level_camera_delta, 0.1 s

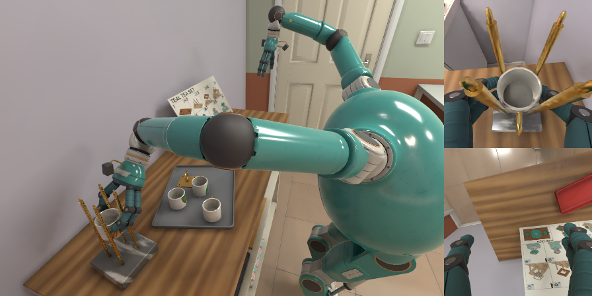R 210 260 1145, -12 99 7, -50 0 -87, 126, tips 0 -75 146, 12 74 147, -12 74 147. L -292 417 366, -36 68 -64, -87 0 50, 52, tips 0 37 146, 12 -32 147, -12 -32 147. Base. Camera 574, -3 53 85, 100 5 0

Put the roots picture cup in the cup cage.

R500500500 L501550500500500500485t500491499i500507499m500508499 B500500500
